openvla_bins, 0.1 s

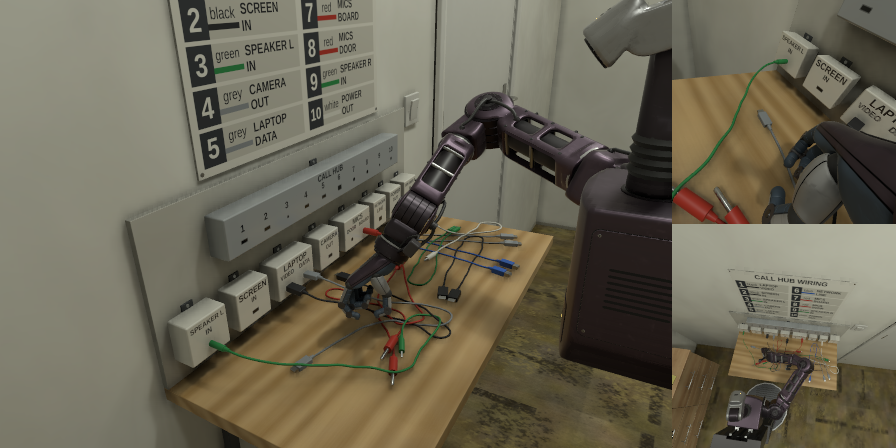R 56 168 887, 11 99 9, -98 9 16, 13, tips 14 21 90, 14 58 92, 5 37 62, -8 34 56, -18 33 50. Base. Camera 1422, -5 -92 -40

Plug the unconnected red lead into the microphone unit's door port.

136 132 124 126 111 123 43 128 128 128 128 128 128 128 128 128 128 128 128 128 128 128 128 128 128
